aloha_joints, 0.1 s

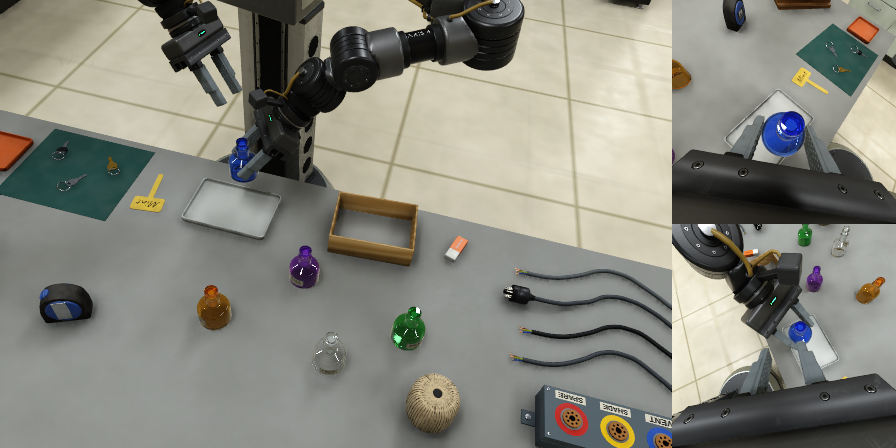R joints 94 -8 -76 86 -69 -2 -83, 457 216 1030, 3 58 -82, 100 -4 1, 36. L joints 90 68 -102 128 -37 -12 -87, 494 266 917, 45 -51 -74, -74 -67 1, 54. Torso joints 691. Camera 1121 701 1613, -62 -23 -75, -43 90 8
[1.568, 1.195, -1.781, 2.226, -0.651, -0.215, -1.520, 0.49, 1.634, -0.144, -1.325, 1.498, -1.199, -0.036, -1.455, 0.33, 0.691]

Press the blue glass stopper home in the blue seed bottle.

[1.565, 1.081, -1.773, 2.086, -0.667, -0.258, -1.426, 0.40, 1.662, -0.045, -1.302, 1.610, -1.223, 0.010, -1.414, 0.33, 0.691]
